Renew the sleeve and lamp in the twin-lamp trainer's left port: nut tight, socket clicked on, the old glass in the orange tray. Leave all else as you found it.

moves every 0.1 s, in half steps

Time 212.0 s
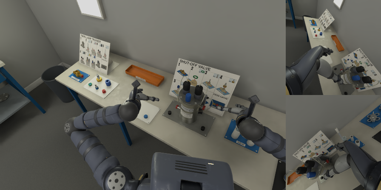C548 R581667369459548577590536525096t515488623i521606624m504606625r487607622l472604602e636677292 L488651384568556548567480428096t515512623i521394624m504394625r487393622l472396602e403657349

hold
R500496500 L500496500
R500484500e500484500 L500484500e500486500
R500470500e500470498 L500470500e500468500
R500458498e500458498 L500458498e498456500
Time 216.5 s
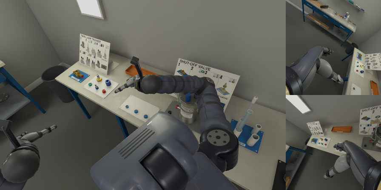C548 R460636388414549514535536586096t515488623i521606624m504606625r487607622l472604602e554647386 L391621324503556583598480510096t515512623i521394624m504394625r487393622l472396602e368627235

R504500503 L503500505 B502500505
B508500499
B519500496
B531500495
L493504509 B541500493
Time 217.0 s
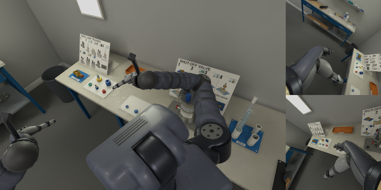C548 R456636397414548515535536586096t515488623i521606624m504606625r487607622l472604602e550647392 L387621332503556583598481509096t515512623i521394624m504394625r487393622l472396602e363627242

B549500492
B556500491
B562500490
R502500500 B565499488
B565499488
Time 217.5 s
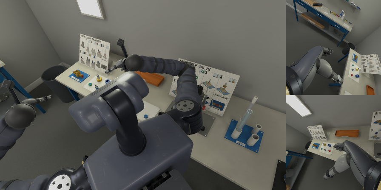C548 R444636427415548518539536585096t515488623i521606624m504606625r487607622l472604602e538647417 L372621365507556583598480505096t515512623i521394624m504394625r487393622l472396602e346627274

B563499490
B559500492
B554500492
B546500492
B536500492
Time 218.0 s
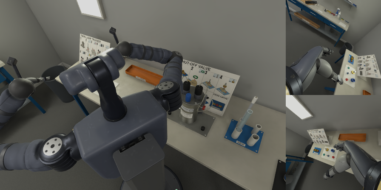C548 R432637454415549521541537583096t515488623i521606624m504606625r487607622l472604602e527647442 L359622395509556582598480502096t515512623i521394624m504394625r487393622l472396602e330627305

B526500495
L505496493 B514500497
B504500497
B500500492
B500500484
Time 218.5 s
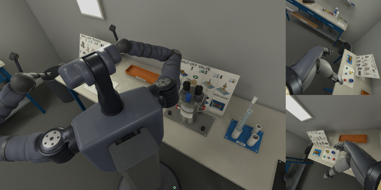C548 R433636458416548523543536583096t515488623i521606624m504606625r487607622l472604602e526647447 L358621401511556582598480500096t515512623i521394624m504394625r487393622l472396602e326627314

B500500474
L501502508 B500500465
B500500456
L504498501 B500500449
R505498497 B500500442
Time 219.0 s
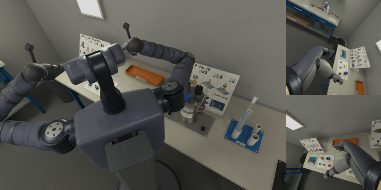C548 R455636463420549536556536575096t515488623i521606624m504606625r487607622l472604602e543647438 L372621418524556579597480484096t515512623i521394624m504394625r487393622l472396602e326627335

B500500436
B500500431
L502500502 B500500427
R502500500 B500500423
L502500498 B501500420
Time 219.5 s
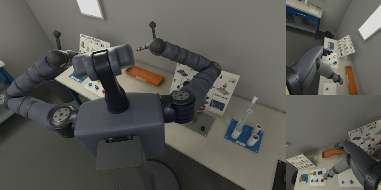C548 R493636461433549556574536556096t515488623i521606624m504606625r487607622l472604602e570647413 L401621441545556570589480459096t515512623i521394624m504394625r487393622l472396602e333627372

B501500419
B500500419
B500500421
B500500423
B500500426
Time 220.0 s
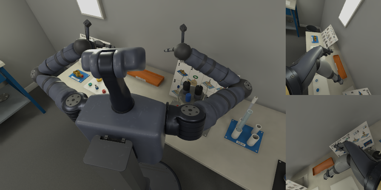C548 R532636447453548574588536532096t515488623i521606624m504606625r487607622l472604602e591647378 L438621455564556553572480434096t515512623i521394624m504394625r487393622l472396602e353627411

B500500429
B500500435
B500500441
B501500448
B501500456
